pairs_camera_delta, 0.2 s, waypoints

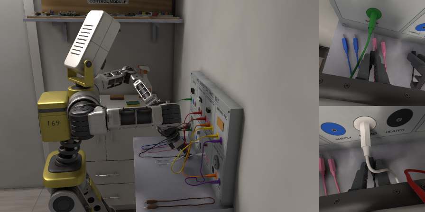R 137 233 1386, 55 74 38, 21 32 -92, 20. L 88 157 1489, 56 76 32, 10 32 -94, 11. Base. Camera 685, 1 -95 -32

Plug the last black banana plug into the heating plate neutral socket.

R: position x=+0 y=+0 z=+0 rotation rx=+0.0 ry=-0.1 rz=+0.0 grip=-20 | L: position x=+1 y=+0 z=+0 grip=-11 | base forward=+0 left=+0 turn_left=+0.0
